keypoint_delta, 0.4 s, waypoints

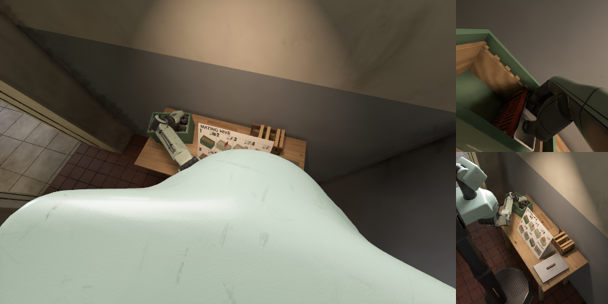R -297 852 571, 24 97 6, 9 -8 99, 24, tips 20 33 149, 31 76 150, 9 76 150, -14 50 71. Base. Camera 966, 0 91 40, 100 0 0

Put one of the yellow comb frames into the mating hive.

R500491500499501496500500505t500501500i500503500m500501500r500498508
